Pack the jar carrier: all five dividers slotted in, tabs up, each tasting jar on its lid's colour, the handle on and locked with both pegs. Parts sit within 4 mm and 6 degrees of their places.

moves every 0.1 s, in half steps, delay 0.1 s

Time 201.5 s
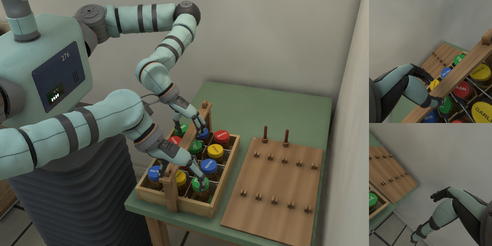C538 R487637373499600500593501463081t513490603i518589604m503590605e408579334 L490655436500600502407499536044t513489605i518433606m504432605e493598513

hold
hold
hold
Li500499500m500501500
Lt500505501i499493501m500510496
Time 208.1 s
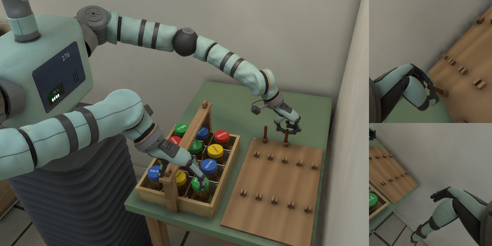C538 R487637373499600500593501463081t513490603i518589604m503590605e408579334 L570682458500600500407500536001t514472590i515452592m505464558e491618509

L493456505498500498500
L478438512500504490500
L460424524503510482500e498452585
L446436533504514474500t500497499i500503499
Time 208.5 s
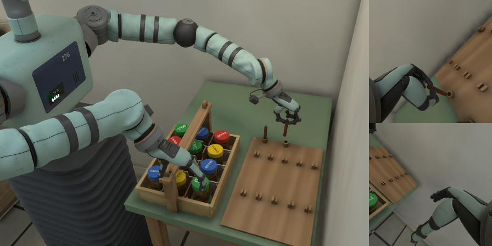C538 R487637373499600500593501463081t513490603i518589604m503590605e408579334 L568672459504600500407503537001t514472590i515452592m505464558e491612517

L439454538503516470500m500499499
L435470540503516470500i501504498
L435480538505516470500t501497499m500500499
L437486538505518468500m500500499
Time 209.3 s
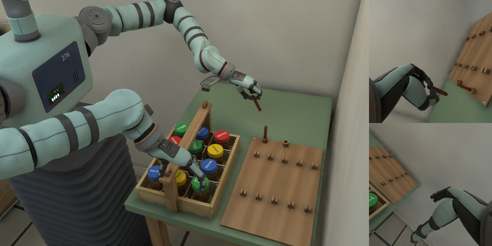C538 R487637373499600500593501463081t513490603i518589604m503590605e408579334 L543658475549587500429539558001t515471590i516453592m505463556e477607554

L437500538505518468500e453504549
L437502536503516468500e454504545
L437502534503516468500
L438500530505516468500
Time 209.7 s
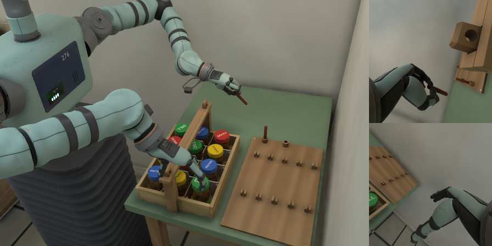C538 R487637373499600500593501463081t513490603i518589604m503590605e409579334 L530658483568573495448553568001t515471590i516453592m505463556e467608566

L437500528506516466500
L435500526506516466500
L435500524505516468500
L434500517503518468500
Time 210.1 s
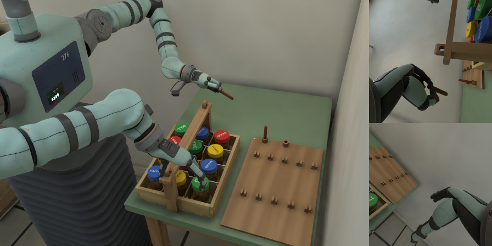C538 R487637373499600500593501463081t513490603i518589604m503590605e409579334 L517657489583554488472560575001t515471590i516453592m505463556e457608573

L433500511504518466500e480506511
L433500503504516466500e489512504
L432500497503516468500e487520504
L429502488505516468500
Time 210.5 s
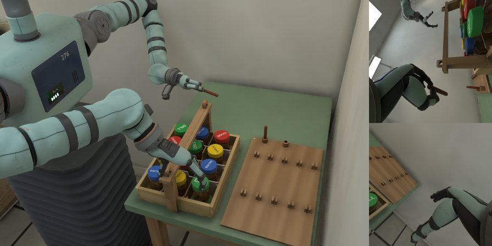C538 R487637373499600500593501463081t513490603i518589604m503590605e409579334 L502657492592533478497561579001t515471590i516453592m505463556e452609576

L427502478506516466500
L426500471506516466500
L428502470505516468500
L450508469502514474500
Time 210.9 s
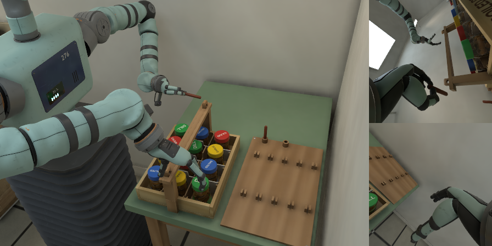C538 R487637373499600500593501463081t513490603i518589604m503590605e409579334 L486657487594511468521556580001t515471590i516453592m505463556e449616576

L480512472503512482500
L506508479502506490500
L521502485501502496500
L515498492
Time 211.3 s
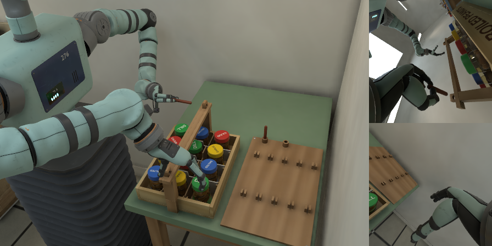C538 R487637373499600500593501463081t513490603i518589604m503590605e409579334 L481659481592498460535551579001t515471590i516453592m505463556e450623574

hold
L498496500
hold
hold
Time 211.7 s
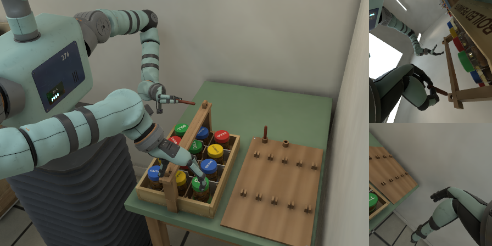C538 R487637373499600500593501463081t513490603i518589604m503590605e409579334 L483659480592498460536550579001t515471590i516453592m505463556e451623573

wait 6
L498498500
hold
L498498498
hold
hold
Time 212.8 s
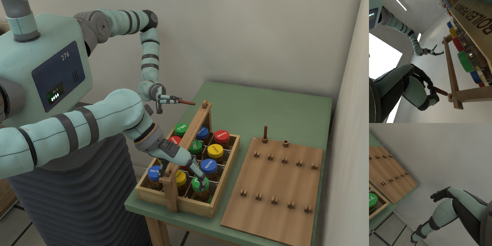C538 R487637373499600500593501463081t513490603i518589604m503590605e409579334 L483659480592498460535550579001t515471590i516453592m505463556e451623573

L506500499499500494500
L515502496498500489500
L517500493
L515496492
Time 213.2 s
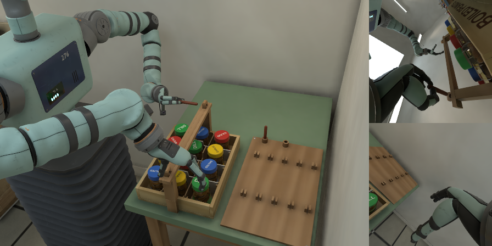C538 R487637373499600500593501463081t513490603i518589604m503590605e409579334 L486659479591493460538550578001t515471590i516453592m505463556e452625572

L513496494
L511498494
L511498496
L509496495
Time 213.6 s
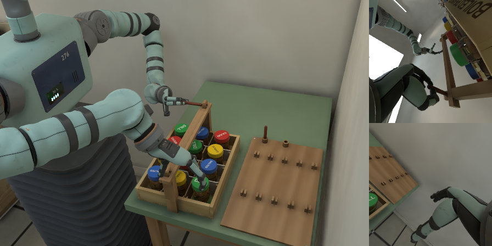C538 R487637373499600500593501463081t513490603i518589604m503590605e409579334 L489659478591493460538550578001t515471590i516453592m505463556e453625571

L509496495
L507498497
L502498498
hold
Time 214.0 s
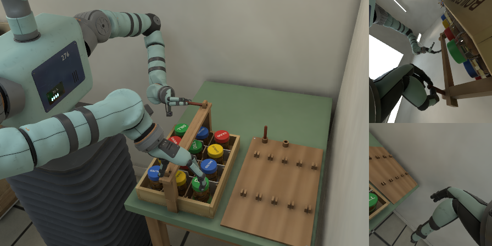C538 R487637373499600500593501463081t513490603i518589604m503590605e409579334 L491659477591493460538550578001t515471590i516453592m505463556e454626571

hold
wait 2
L509496495
L520496491
L522498490
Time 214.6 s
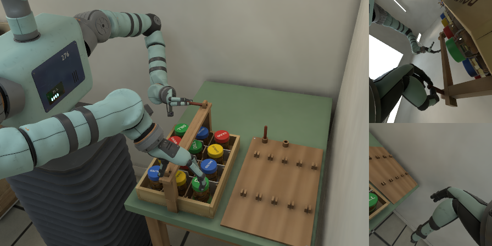C538 R487637373499600500593501463081t513490603i518589604m503590605e409579334 L493659476591493460538550578001t515471590i516453592m505463556e454626570

L522498490e516504487
L520496489
L518496491t500498499i500503498
L511496496t500499500i500501500
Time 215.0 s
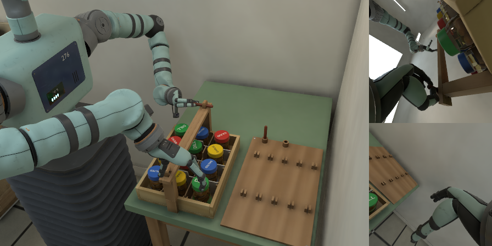C538 R487637373499600500593501463081t513490603i518589604m503590605e409579334 L498659474591493460538550578001t515471590i516453592m505463556e457627568

Lt500501500i500499500
Lt500501500i500498500
L496498499t500502500i500498500
Lt500503500i500498500
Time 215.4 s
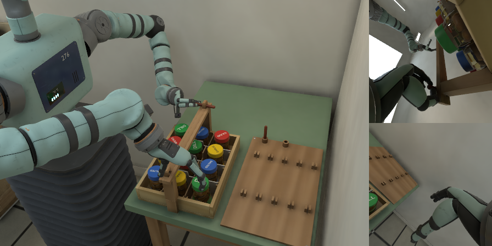C538 R487637373499600500593501463081t513490603i518589604m503590605e409579334 L499659474591493460538550578003t515473591i515451592m505463556e458627567

Lt500505501i500494500m500500501
Lt500503500i499495500m500500503
Li499496500m500500505
hold
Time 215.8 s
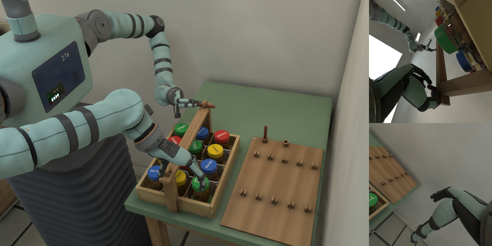C538 R487637373499600500593501463081t513490603i518589604m503590605e409579334 L499659474591493460538550578009t514477591i515446592m505463558e458627567

Lm500500503
hold
hold
Lm500500501
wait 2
L472490509
L450478520
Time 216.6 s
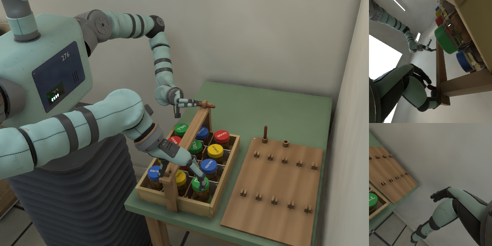C538 R487637373499600500593501463081t513490603i518589604m503590605e409579334 L499659474591493460538550578010t515477591i515445592m505463562e458627567

L452448518
L466424510
L479440507498500498500
L487470504
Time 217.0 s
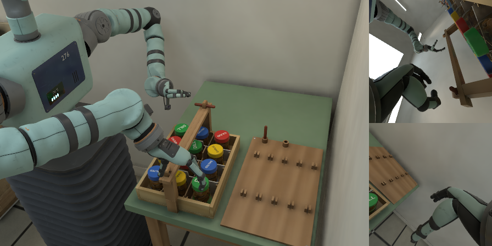C538 R487637373499600500593501463081t513490603i518589604m503590605e409579334 L490649477592494460537550578010t515477591i515445592m505463562e454618573

hold
hold
hold
hold
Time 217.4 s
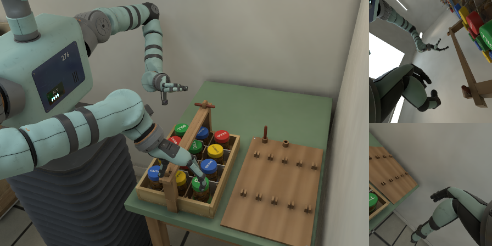C538 R487637373499600500593501463081t513490603i518589604m503590605e409579334 L489646478592493460538550578010t515477591i515445592m505463562e454616574

B500501499
B497505489
B494513472
B491521458
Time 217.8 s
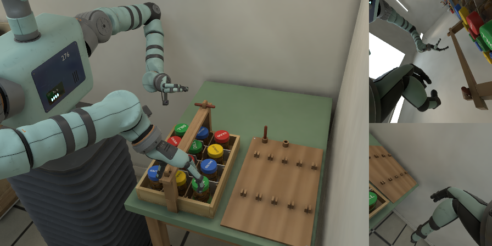C538 R485637371499600501592501461081t513490603i518589604m503590605e407579334 L489646476591493458540550577010t515477591i515445592m505463562e455616574

L497496510 B490523453
B491520459
B494513474
hold
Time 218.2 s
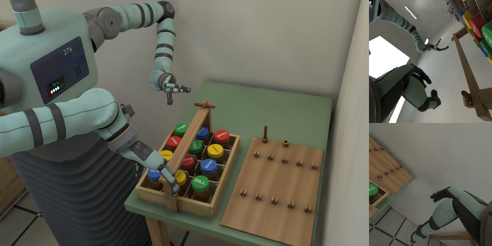C538 R472636371500600500586500450081t513490603i518589604m503590605e390579342 L490645475584492447549550571010t515477591i515445592m505463562e469616574

hold
hold
hold
hold
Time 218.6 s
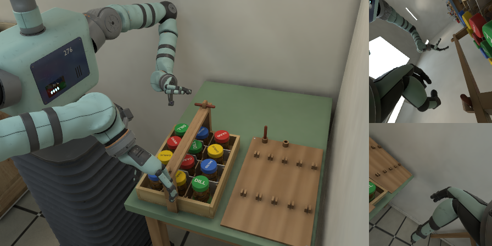C538 R472638369499600501586501449081t513490603i518589604m503590605e388579343 L490646472584493446550550571010t515477591i515445592m505463562e471616574

hold
hold
hold
hold
